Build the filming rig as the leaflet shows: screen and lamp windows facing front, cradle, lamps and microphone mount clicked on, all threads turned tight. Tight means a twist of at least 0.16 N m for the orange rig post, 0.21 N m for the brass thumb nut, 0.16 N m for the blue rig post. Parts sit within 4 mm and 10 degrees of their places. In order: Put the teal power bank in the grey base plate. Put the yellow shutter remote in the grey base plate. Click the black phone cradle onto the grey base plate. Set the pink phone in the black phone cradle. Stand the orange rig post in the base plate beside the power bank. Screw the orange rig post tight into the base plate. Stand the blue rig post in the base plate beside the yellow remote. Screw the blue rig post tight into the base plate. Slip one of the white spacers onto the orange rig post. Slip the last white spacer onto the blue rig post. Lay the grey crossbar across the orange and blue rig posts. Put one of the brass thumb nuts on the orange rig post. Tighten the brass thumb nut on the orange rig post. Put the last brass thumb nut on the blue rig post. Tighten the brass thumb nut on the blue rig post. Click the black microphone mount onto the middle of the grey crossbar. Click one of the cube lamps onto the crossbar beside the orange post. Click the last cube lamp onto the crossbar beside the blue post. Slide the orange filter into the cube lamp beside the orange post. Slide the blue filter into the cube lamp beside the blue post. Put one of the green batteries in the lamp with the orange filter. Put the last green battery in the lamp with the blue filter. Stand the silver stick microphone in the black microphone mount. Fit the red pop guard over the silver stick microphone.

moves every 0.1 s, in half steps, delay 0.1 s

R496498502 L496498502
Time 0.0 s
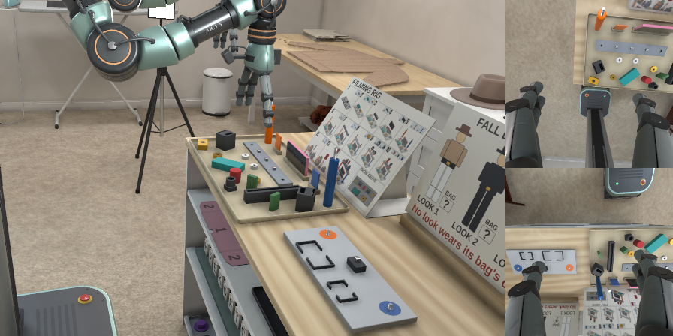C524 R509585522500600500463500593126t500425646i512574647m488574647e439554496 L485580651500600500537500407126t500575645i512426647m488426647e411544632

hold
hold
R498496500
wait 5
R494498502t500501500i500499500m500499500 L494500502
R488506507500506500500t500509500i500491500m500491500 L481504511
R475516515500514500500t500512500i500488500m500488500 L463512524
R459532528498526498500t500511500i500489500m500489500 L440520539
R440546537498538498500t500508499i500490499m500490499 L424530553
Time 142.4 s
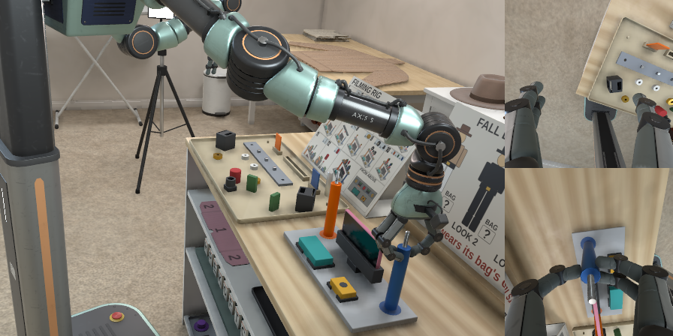C524 R581626449497600500401497483018t500482630i512517631m488517631e507547464 L483605667500600500561500421126t500575645i512426647m488426647e422573623

R496498501500494500500t500496500i500504500m500504500
R496496501499462498500
R495496504499432498500t500499500
R494496502500406500500
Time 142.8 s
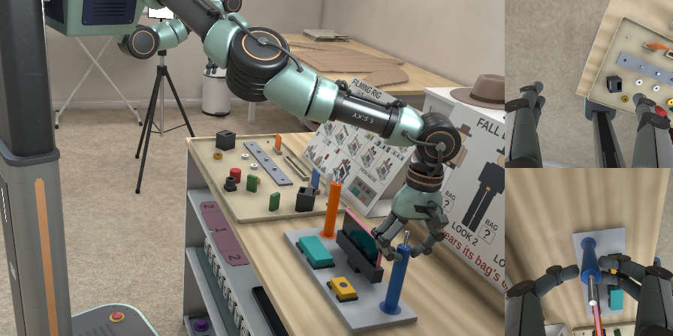C524 R581626449498600499408498460025t500479629i512520631m488521631e506547463 L483605666500600500561500421126t500575645i512426647m488426647e422573623

R494496502502388499500
R494496502502384499500t500499500
R494496502501382498500
R494496502502382499500
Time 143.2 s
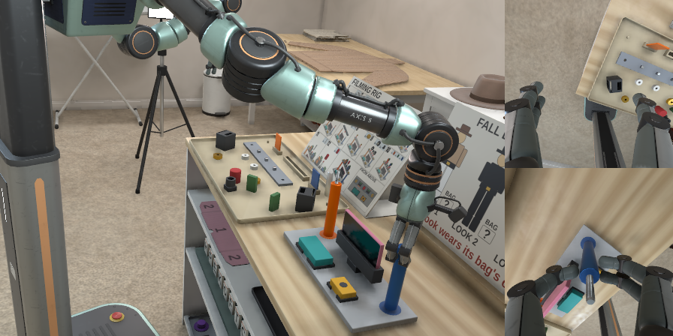C524 R581626449499600499469499405026t500478629i512521631m488521631e505547461 L483605667500600500561500421126t500575645i512426647m488426647e422573623

R494496500500382500500
R494496502502386499500
R496496501502388499500
R496496499502386499500
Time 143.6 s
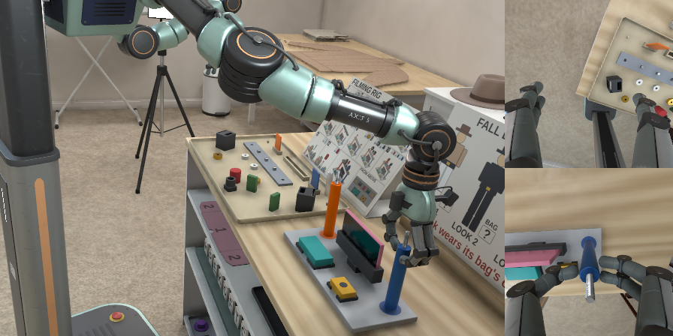C524 R580626449500600499552500414026t500478629i512521631m488521631e504547460 L483605666500600500561500421126t500575645i512426647m488426647e422573623

R496496499500386500500
R496496499500388500500
R496496499500388500500
R496496499500386500500
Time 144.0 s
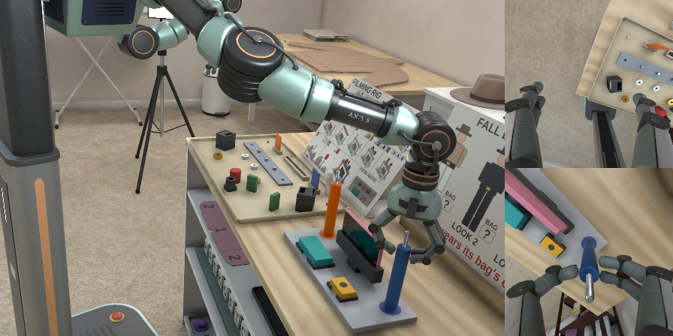C524 R580626449500600500598500482026t500478629i512521631m488521631e504546460 L483605666500600500561500421126t500575645i512426647m488426647e422573623

R496496499500390500500
R496496499501388502500
R496496499500386500500
R498498499500386500500
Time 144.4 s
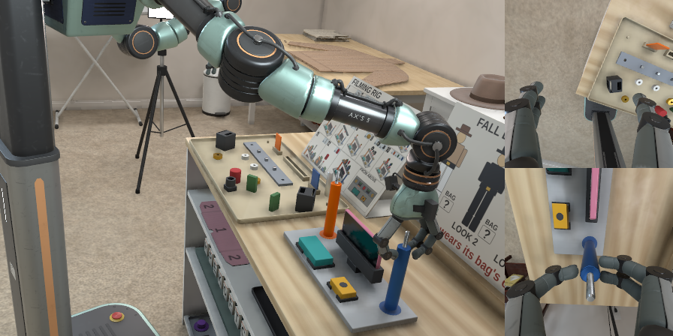C524 R580626449500600500579500561026t500478629i512521631m488521631e504546460 L483605667500600500561500421126t500575645i512426647m488426647e422573623

R498498499500388500500
R498496501500388500500
R496496501500386500500
R498496501500384500500
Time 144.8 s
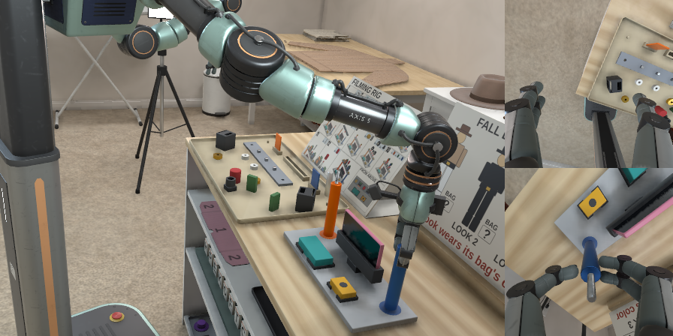C524 R581626448500600500508500600026t500478629i512521631m488521631e504546461 L483605666500600500561500421126t500575645i512426647m488426647e422573623

R498498501500388500500
R498498501500388500500
R496496501500388500500
R497496503500396500500t500505500i500495500m500494500
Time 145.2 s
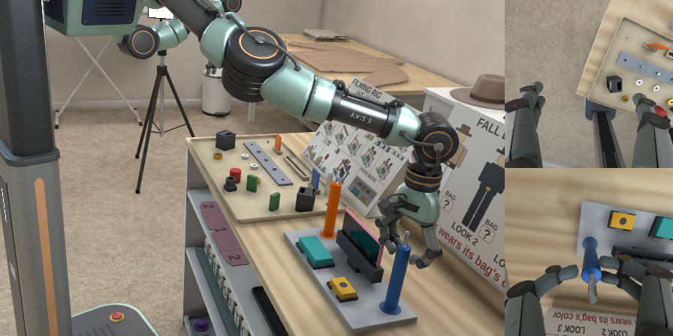C524 R581626448500600500431500573026t500478629i512521631m488521631e505547462 L483605666500600500561500421126t500575645i512426647m488426647e422573623

R497496503500416500500
R496498501500444500500t500505500i500495500
R496496499499476498500t500503500i500500499m500500499
Rt500501499i500497498m500497498
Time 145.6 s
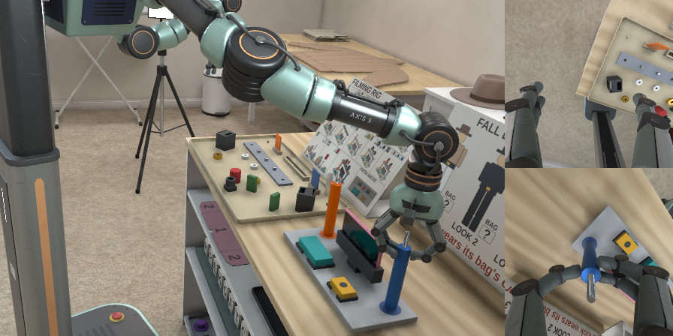C524 R581626449500600500407500537018t500482630i512518631m488517631e505547462 L483605667500600500561500421126t500575645i512426647m488426647e422573623

Rt500506496i500492496m500493496
Rt500510493i500488494m500488494
R498496501500514500500t500511493i500488494m500487494
R498496499500540500500t500512493i500488494m500487494
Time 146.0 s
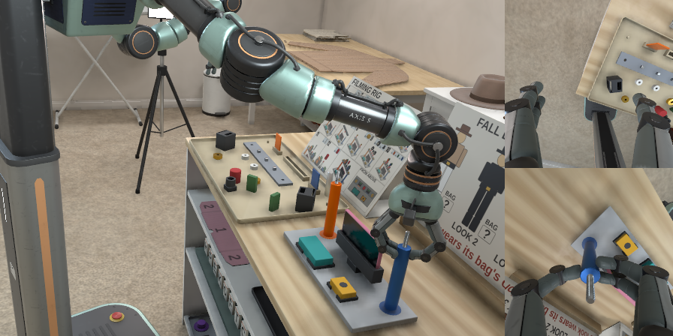C524 R581626449500600500408500540017t500483629i512517631m488517631e505547462 L483605667500600500561500421126t500575645i512426647m488426647e422573623

R498496499500570500500
R497496497500598500500
R495496497500614500500
R495496497499620498500
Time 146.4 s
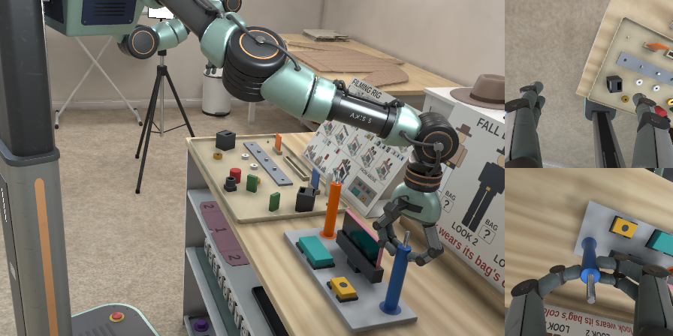C524 R581626449499600501462499593017t500483629i512517631m488517631e505547462 L483605667500600500561500421126t500575645i512426647m488426647e422573623

R495496497498618499500
R495496497498614501500
R496496499500614500500
R496496499500616500500
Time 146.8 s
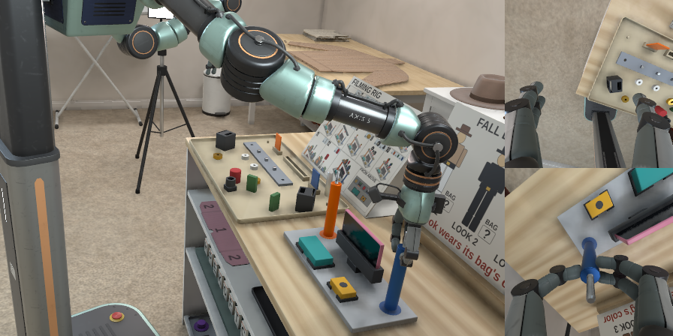C524 R580626449499600501534499594017t500483629i512517631m488517631e505547461 L483605667500600500561500421126t500575645i512426647m488426647e422573623

R494496500498616501500
R494496500498612501500
R494496500498612501500
R494496500500614500500
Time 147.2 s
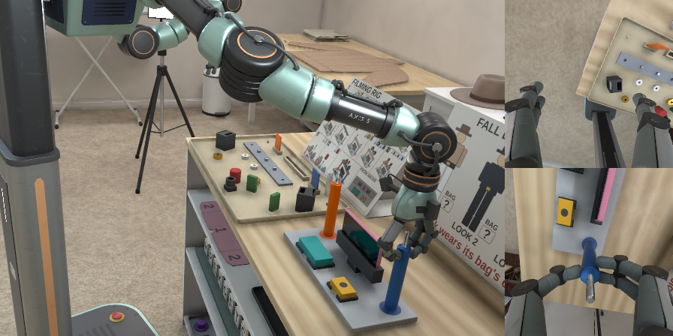C524 R580626449500600501596500528017t500483629i512517631m488517631e504546460 L483605667500600500561500421126t500575645i512426647m488426647e422573623

R494496500501614502500
R494496500501612502500
R494496502499612502500
R494496502498612501500
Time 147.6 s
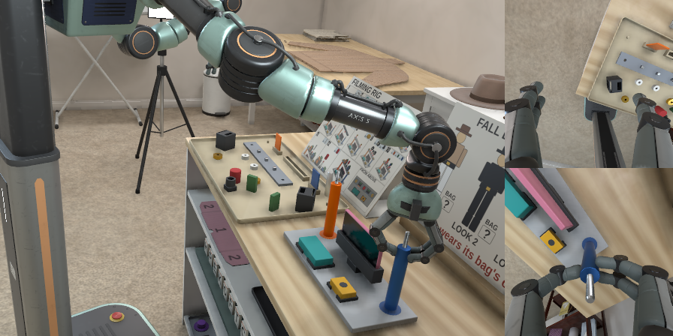C524 R580626449500600501590501457017t500483629i512516631m488517631e504546460 L483605667500600500561500421126t500575645i512426647m488426647e422573623

R496496501500614500500
R496496501500614500500
R496496501501616502500
R496496501501616502500
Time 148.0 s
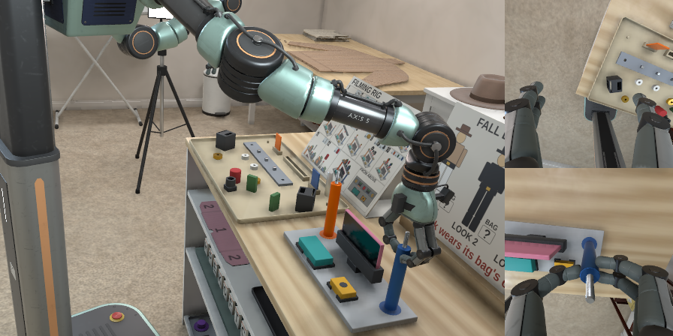C524 R580626449500600500517500402016t500483629i512516631m488517631e504547460 L483605666500600500561500421126t500575645i512426647m488426647e422574623

R496496501500620500500
R498496501500620500500
R498496501502618499500
R498496501500620500500
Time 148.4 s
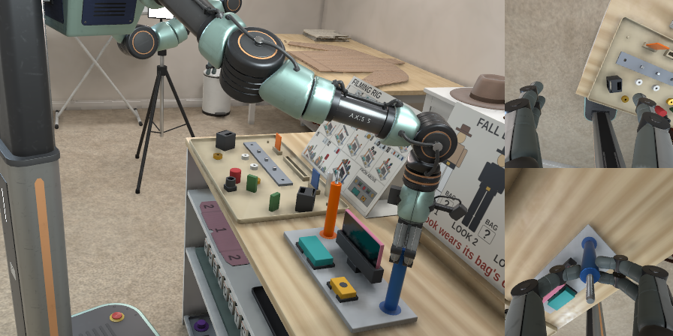C524 R581627449500600500444500417016t500483629i512516631m488517631e504547461 L483605666500600500561500421126t500575645i512426647m488426647e422574623

R498496501500616500500t500510494i500490496m500489495
R498496501499598498500t500504498i500496498m500496498
R498496499499574498500t500499500i500501500m500501500
R498496499500544500500t500498500i500502500m500502500
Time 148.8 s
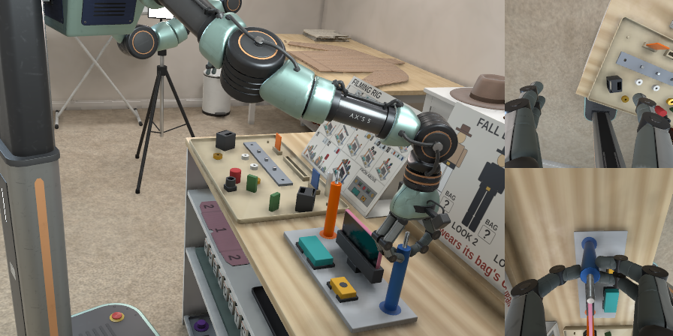C524 R581626449500600500403500476018t500482629i512517631m488517631e505547461 L483605666500600500561500421126t500575645i512426647m488426647e422573623

R496496501500512500500t500497500i500504500m500503500
R496498501500478500500t500497500m500503500
R496498501502448499500i500503500
R494496502502418499500
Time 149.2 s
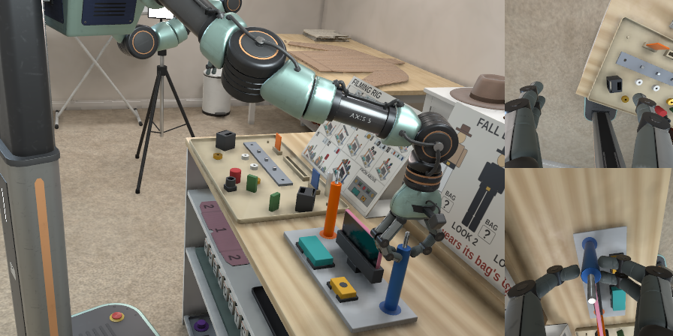C524 R581627449500600500406500465024t500479629i512520631m488520631e505547462 L483605666500600500561500421126t500575645i512426647m488426647e422573623

R494496502499394498500t500499500
R494496502499386498500m500500499
R494496502500380500500
R494496502500382500500
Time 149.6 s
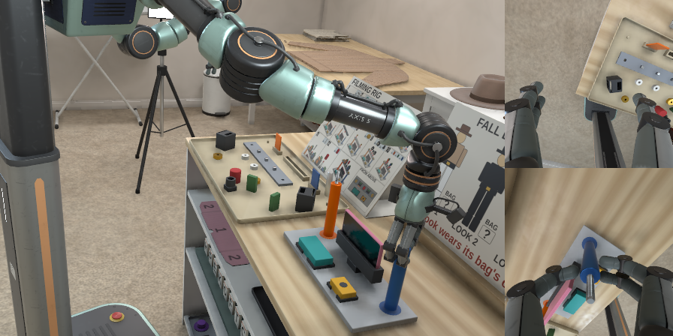C524 R581626449500600500463500407025t500478629i512521631m488521631e504547461 L483605666500600500561500421126t500575645i512426647m488426647e422573623

R494498502502382499500
R494496500502382499500
R494496500500386500500
R494496500499386498500
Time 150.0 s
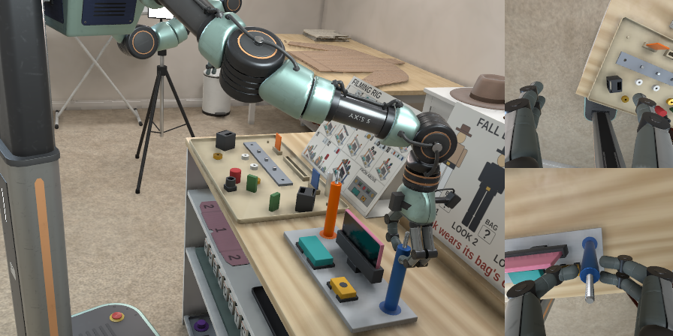C524 R580626449499600501546501411026t500478629i512521631m488521630e504547461 L483605666500600500561500421126t500575645i512426647m488426647e422573623

R494498500499386498500
R495496497500386500500
R496496499500386500500
R496496499500388500500
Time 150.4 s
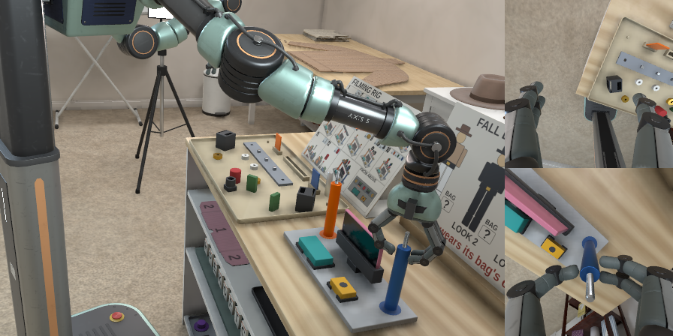C524 R580627449500600500597500475026t500478629i512521631m488521630e504547460 L483605666500600500561500421126t500575645i512426647m488426647e422573623

R496496499500388500500
R498496499502386499500
R496498499502386499500
R496496499499386498500
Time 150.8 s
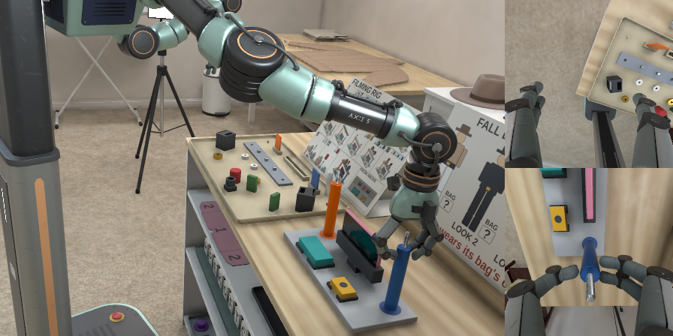C524 R580627448499600501583500556026t500478629i512521631m488521630e504547461 L483605666500600500561500421126t500575645i512426647m488426647e422573623

R498496499499388498500
R498496499500388500500
R498496501500386500500
R499498502500386500500
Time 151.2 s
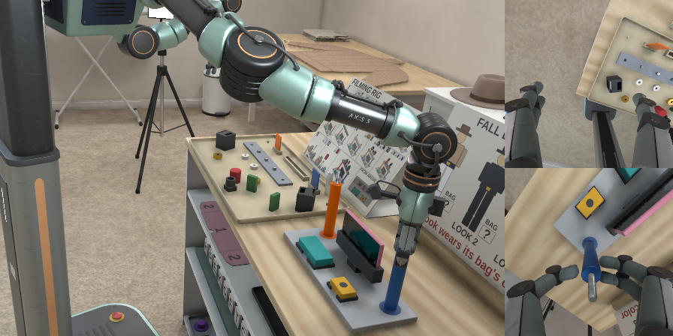C524 R580626448500600500516500599026t500478629i512521631m488521630e504547461 L483605666500600500561500421126t500575645i512426647m488426647e422573623

R499498502500386500500
R496496501502390499500
R496496501501386498500
R498496501499390498500t500504500i500495499m500496500
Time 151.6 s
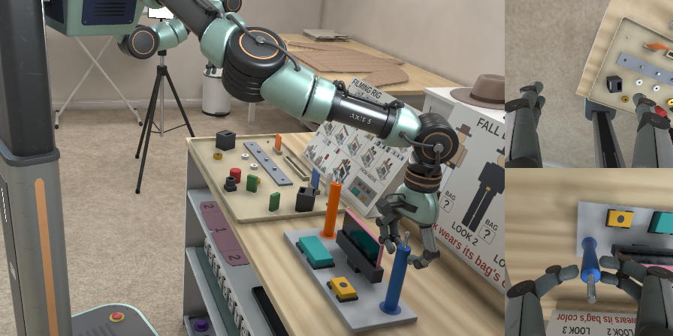C524 R581627448500600501436499577026t500478629i512521631m488521630e505547462 L483605667500600500561500421126t500575645i512426647m488426647e422573623

R496496501500408500500t500505500m500495500
R497496503500428500500i500495499
R496496501499460498500t500503500i500495500m500501500
Rt500502499i500497499m500497499
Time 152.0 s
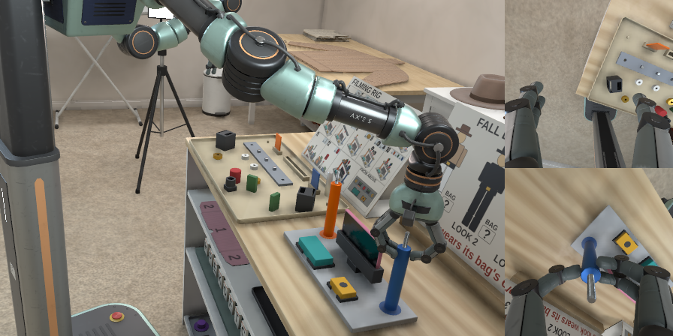C524 R581626449500600500406500534018t500482630i512517631m488517631e505547462 L483605667500600500561500421126t500575645i512426647m488426647e422573623

R496498499500498500500t500505496i500494497m500494497
Rt500508495i500493496m500492496
hold
R498496501500506500500t500509496i500492497m500491497
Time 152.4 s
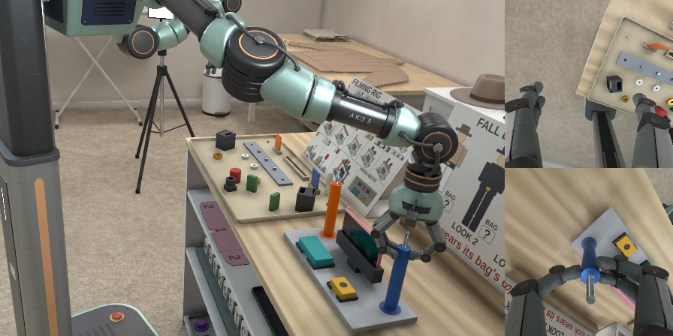C524 R581627449499600500406499534017t500483629i512516630m488517630e505547462 L483605667500600500561500421126t500575645i512426647m488426647e422573623

R498496501500528500500
R498496499499554498500i500492496
R496496499499582498500t500509494i500490495m500490495
R496498499499602498500t500511493i500489494m500488494
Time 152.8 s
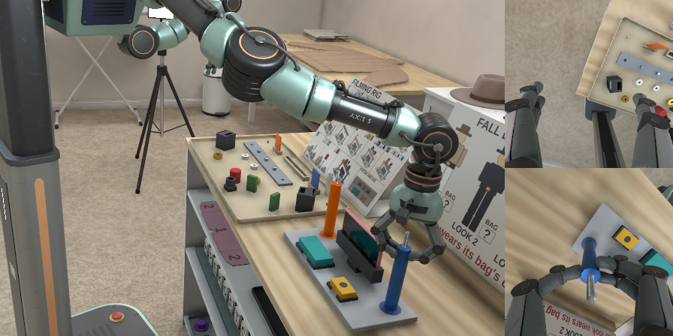C524 R581626449500600501425499566017t500483629i512516631m488517631e505547462 L483605666500600500561500421126t500575645i512426647m488426647e422573623

R496498499500610500500
R496496499500614500500t500509494i500491495m500490495
R496498499500616500500t500511494i500489495m500489495
R496498499499612498500t500512493i500488494m500488494
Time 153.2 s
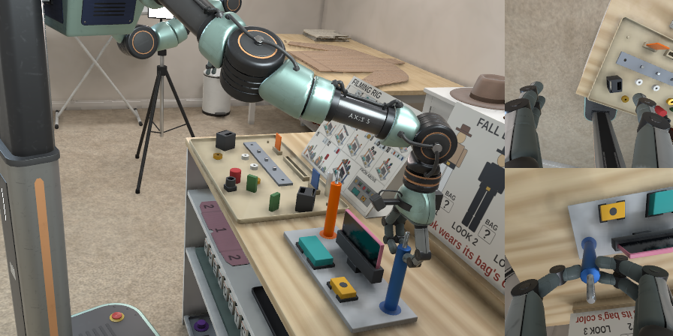C524 R580627449500600501498499600017t500483629i512516631m488517630e504547461 L483605667500600500561500421126t500575645i512426647m488426647e422573623

R496496499499612498500
R496496499500612500500
R498498501500614500500
R496496501498614501500
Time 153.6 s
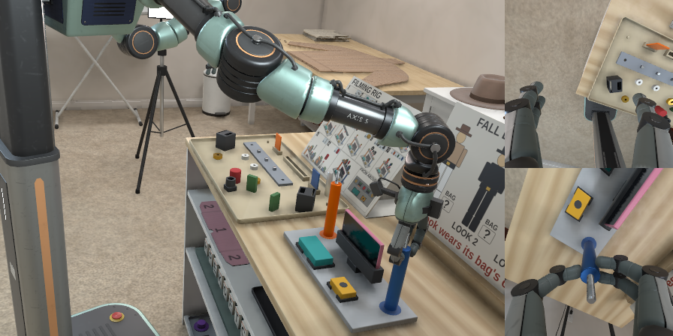C524 R580627449501600501573499569017t500483629i512516631m488517630e503546460 L483605667500600500561500421126t500575645i512426647m488426647e422573623

R496496499500614500500
R498498499500612500500
R498498501500614500500t500509495i500491495m500491496
R496498501500614500500t500510494i500490494m500490495
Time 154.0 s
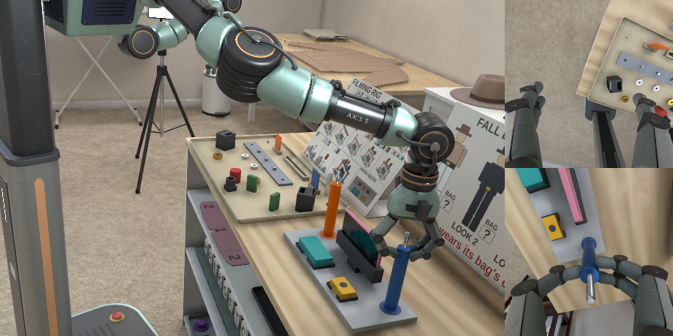C524 R580627449501600500600499492017t500483629i512516631m488517631e503547460 L483605667500600500561500421126t500575645i512426647m488426647e422573623

R498498501500614500500t500512493i500489494m500488494
R498498499500614500500
R496496501500616500500
R496496501500614500500
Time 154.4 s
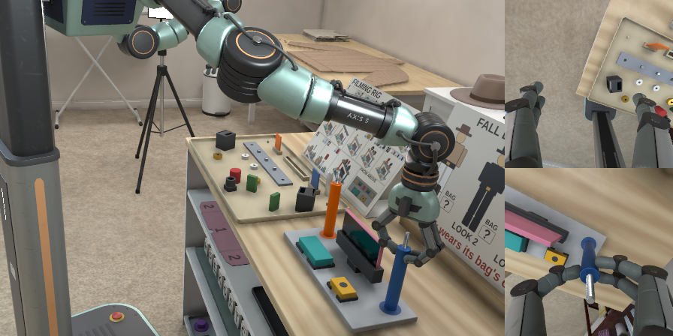C524 R580627449500600499551499414017t500483629i512516631m488517631e504547460 L483605667500600500561500421126t500575645i512426647m488426647e422573623

R498498501502616499500
R498498501502620499500
R498498501500620500500
R498498501500620500500
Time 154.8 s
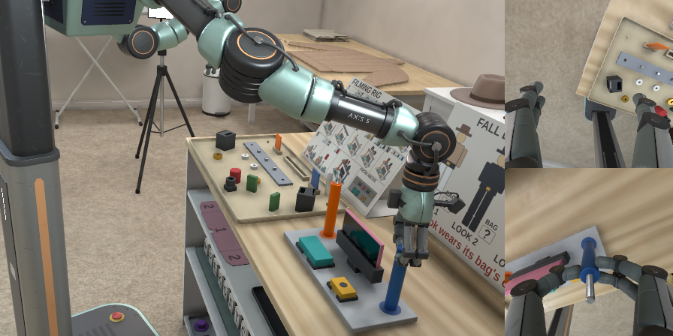C524 R581627449500600499477499403017t500482629i512516631m488517630e505547462 L483605666500600500561500421126t500575645i512426647m488426647e422573623

R498498499502620499500
R498498499502618499500
R498498499500612500500t500508496i500493496m500492497
R498496499500592500500t500502499i500498499m500498499
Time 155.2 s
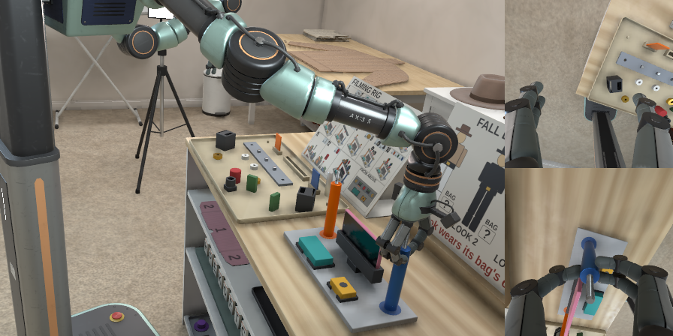C524 R581627449499600500411499454017t500482629i512516631m488517631e505547463 L483605667500600500561500421126t500575645i512426647m488426647e422573623

R498496501499568498500t500499500i500501500m500501500
R498498501499534498500t500497500i500503500m500502500
R496498501500502500500t500496500i500504500m500504500
R496496501500470500500m500503500
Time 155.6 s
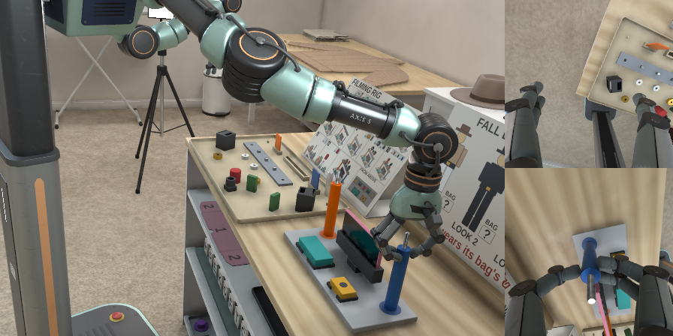C524 R581627449499600500402499482022t500480629i512518631m488519631e505547463 L483605666500600500561500421126t500575645i512426647m488426647e422573623

R496496501500440500500
R496496501500408500500
R494496502502390499500i500501500
R494496502502384499500
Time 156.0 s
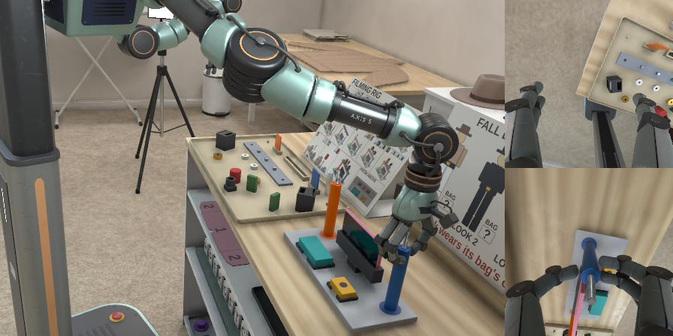C524 R581627449499600500430500428026t500478629i512521631m488521631e505547462 L483605667500600500561500421126t500575645i512426647m488426647e422573623

R494496502499382498500
R494498502499380498500
R494496500500382500500
R494496500500382500500
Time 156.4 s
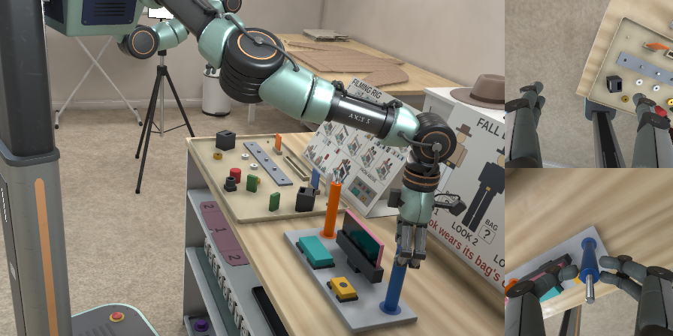C524 R581627449500600500511500401026t500478629i512521631m488521631e504547461 L483605666500600500561500421126t500575645i512426647m488426647e422573623

R494496502500384500500
R494496500500384500500
R494496500500384500500
R496496499500390500500
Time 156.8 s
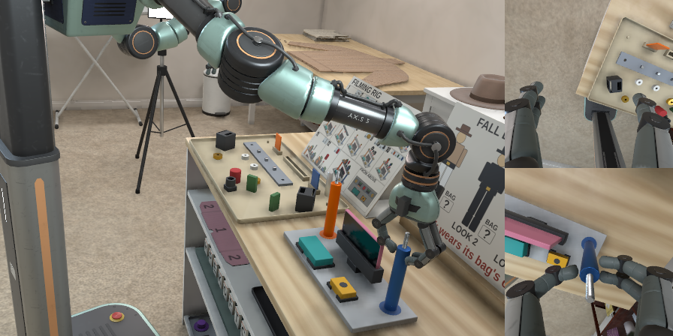C524 R580627449500600500582500443026t500478629i512521631m488521631e504547460 L483605666500600500561500421126t500575645i512426647m488426647e422573623

R496496499500386500500
R496496499500388500500
R496496499500388500500
R496496499500388500500
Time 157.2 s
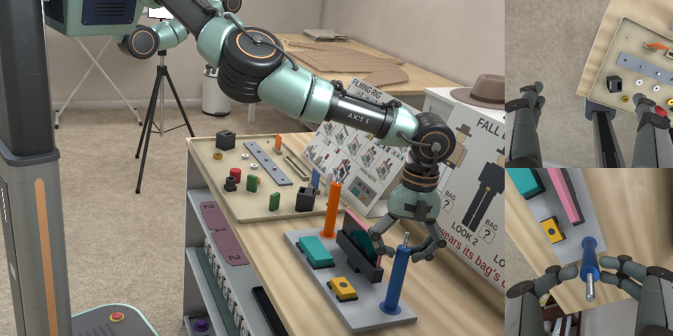C524 R580627449500600500597500524026t500478629i512521631m488521631e504547460 L483605667500600500561500421126t500575645i512426647m488426647e422573623

R498496499500390500500
R498498499500388500500
R498498501500388500500
R498496501500388500500
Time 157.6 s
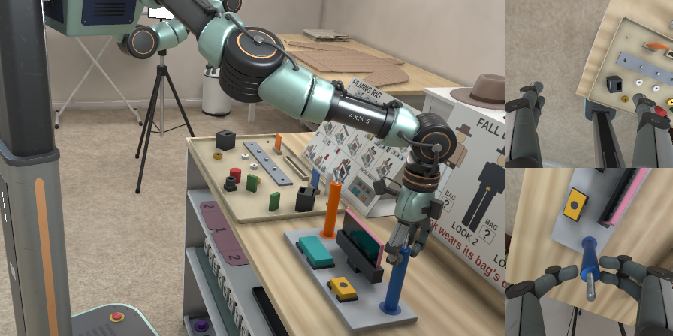C524 R580627448500600500549500587026t500478629i512521631m488521631e504547461 L483605666500600500561500421126t500575645i512426647m488426647e422573623

R496496499500386500500
R496498501500386500500
R498496501499386498500
R498496501499388498500
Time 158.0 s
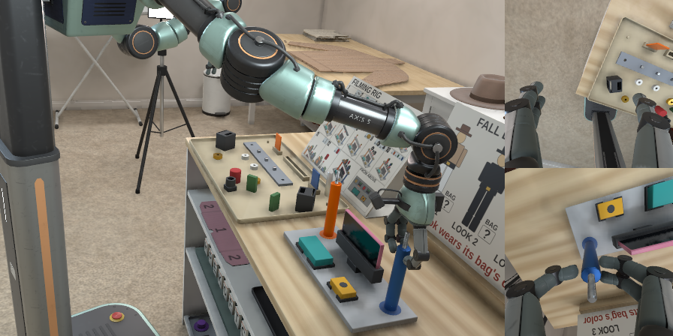C524 R581627448500600500467500594026t500478629i512521631m488521631e505547461 L483605666500600500561500421126t500575645i512426647m488426647e422573623

R498496501500388500500
R497496503500394500500t500505501i500495500m500495500
R497498503500414500500
R496498501500442500500t500505500i500495500m500495500
